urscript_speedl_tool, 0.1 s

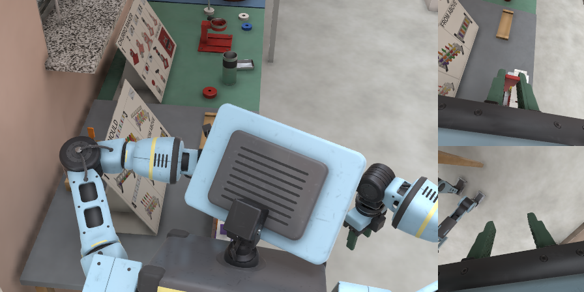R 383 1123 872, 1 100 0, 76 -1 65, 54. L 11 1075 1107, 6 65 76, 100 2 -9, 20. Base. Camera 1316, 1 68 73, 100 -2 0

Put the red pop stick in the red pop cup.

speedl(in_tool([0.000, 0.000, 0.000, 0.00, 0.00, 0.00]), a=5) # right
rq_move(131) # right
speedl(in_tool([-0.070, 0.112, 0.009, 0.01, 0.02, -0.07]), a=5) # left
rq_move(232) # left
set_base([0.000, 0.000, 0.00])
